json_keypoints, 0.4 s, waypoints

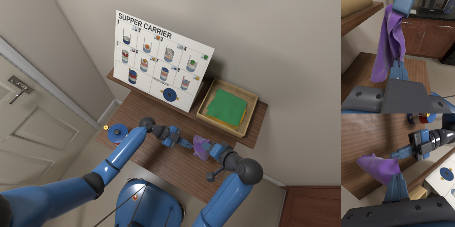R 500 -121 351, 28 55 -79, 1 82 57, 2. L 495 -58 251, 11 -92 -38, -99 -7 -13, 2. Base. Camera 293 -51 1037, 36 17 -92, 47 -88 2
{"right": {"points": [466.4, -187.2, 445.4, 499.5, -130.3, 344.5, 499.7, -112.2, 357.1]}, "left": {"points": [481.4, 51.8, 296.1, 483.8, -59.2, 249.1, 505.4, -57.7, 251.9]}, "base": [0.0, 0.0, 0.000]}

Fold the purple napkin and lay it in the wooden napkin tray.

{"right": {"points": [463.0, -198.9, 444.5, 496.5, -137.5, 346.4, 500.6, -120.4, 361.2]}, "left": {"points": [460.1, 55.8, 327.0, 477.4, -47.2, 266.8, 499.5, -44.0, 272.0]}, "base": [0.0, 0.6, 0.000]}
